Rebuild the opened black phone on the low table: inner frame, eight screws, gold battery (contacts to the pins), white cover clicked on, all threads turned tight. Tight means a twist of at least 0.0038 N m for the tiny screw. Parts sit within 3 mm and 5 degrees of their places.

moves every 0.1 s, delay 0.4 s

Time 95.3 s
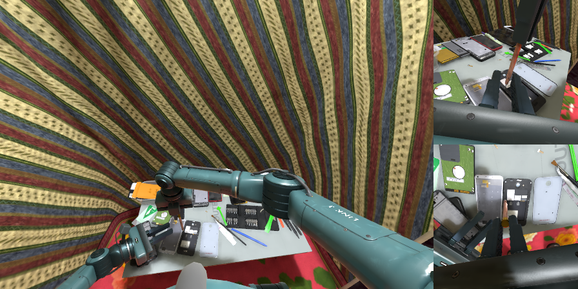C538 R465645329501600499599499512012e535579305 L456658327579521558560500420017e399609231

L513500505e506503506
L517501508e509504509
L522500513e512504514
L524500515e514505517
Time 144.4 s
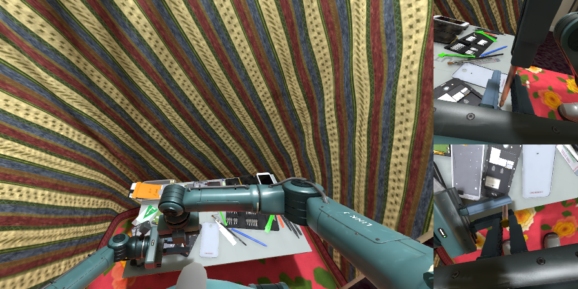C538 R472646309500600498599500511012e547584304 L473657311597521511511500401017e401607244

hold
hold
hold
R501500499
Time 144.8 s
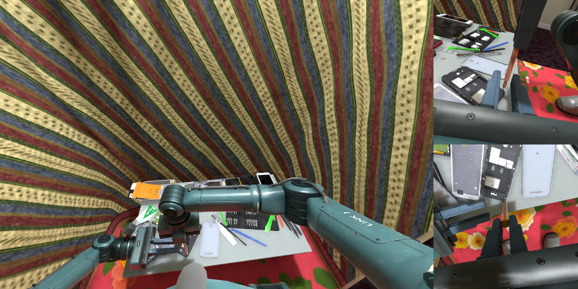C538 R472646309500600498599500511012e547585304 L463657311597521511512500401017e397605243

R500497499
R499493500
R500492501
R500493501
R501494502
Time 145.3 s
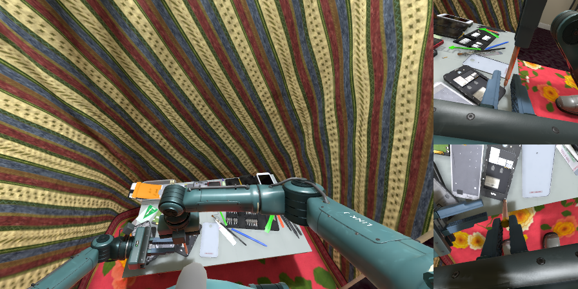C538 R472646309501600497599500511012e547585304 L462657311597521511511500401017e397605243

R507497509
R515500517e514494505
R519502522
R521503524
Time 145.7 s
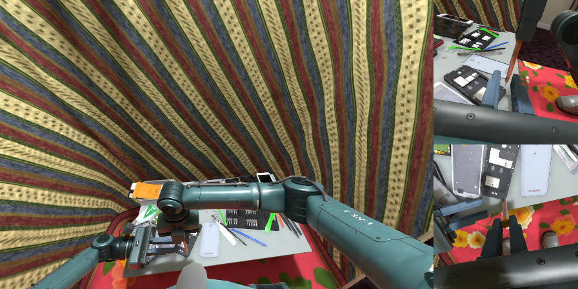C538 R472644309501600497599499511012e547583305 L462657311597521511511500401017e397605243

R522503526
R522502526
R522503525
R520504523
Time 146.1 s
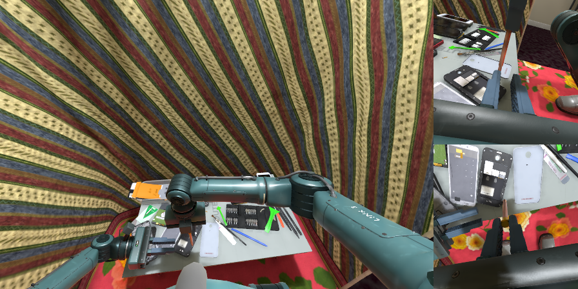C538 R477643315501600497599499511012e552581306 L462657311597521511511500401017e397605243

R514505516
R507506509
R503505503
hold
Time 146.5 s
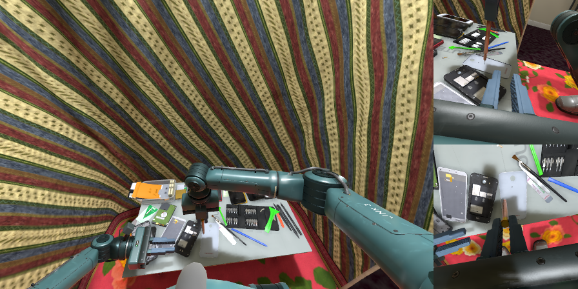C538 R487644326501600497599499511012e559580307 L462657311597521511511500401017e397605243

hold
hold
R498501499 L491500501500494500500
R497503498 L483500503500487500500
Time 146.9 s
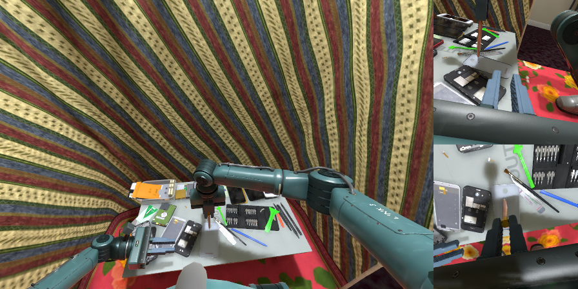C538 R491646331501600497599499511012e561580307 L462657311597521511511500401017e397605243

R498503498 L479500504500485500500
R499503499 L479500504500485500500
R500502500 L479500504500484500500
R502501501 L481500504500485500500
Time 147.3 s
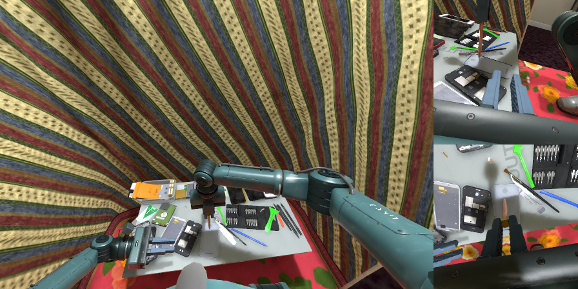C538 R491647331501600497599499511012e561580307 L461657311597521515515500401017e396605241

L488500502500491500500e496497489
R502499500
R501498500
R501497500
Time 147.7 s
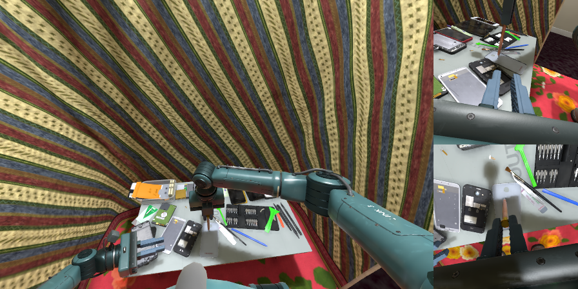C538 R490648330501600497599499511012e560581307 L452657313591521537537500407017e393604231

R500494500
R498492500
R491493496
R481495491
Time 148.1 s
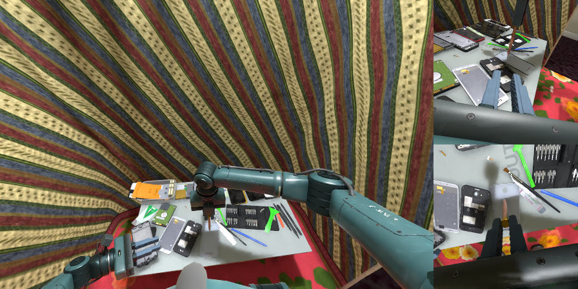C538 R491648330501600497599499511012e561581306 L449657313587521544545500411017e391603228

R473497487e476498502
R467498484
R465498483
R466499483
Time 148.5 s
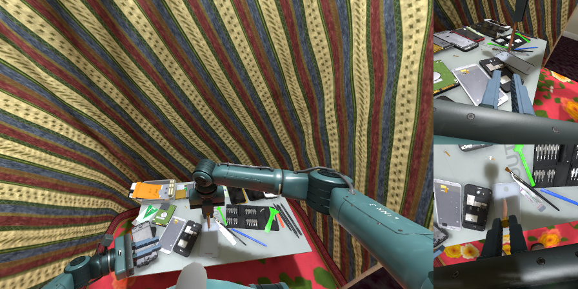C538 R489645330501600497599499511012e560580307 L449657313587521544545500411017e392603228

R466500484
R466500484
R470500485
R476500488
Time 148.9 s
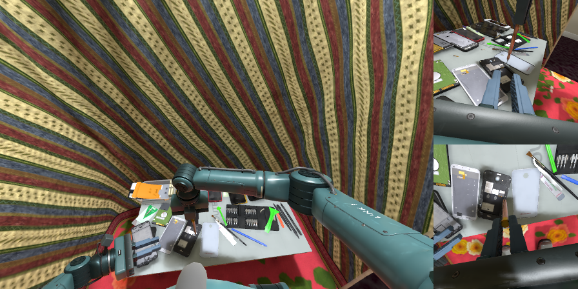C538 R476644323501600497599499511012e548580307 L449657313587521544545500411017e392603228

R487502494
R496504498
hold
R500501500
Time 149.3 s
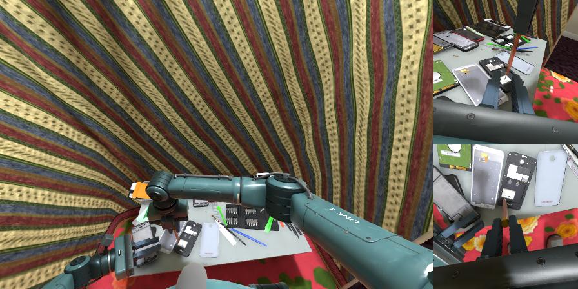C538 R462644316501600497599499511012e535581304 L449657313587521544545500411017e392603228

hold
hold
R501501498
R502502497
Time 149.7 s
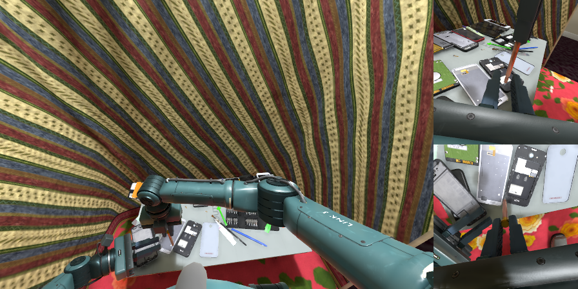C538 R458645315501600497599499511012e532581302 L449657313587521544545500411017e392603228

R501502498
R500502500
R500502500
R500502500
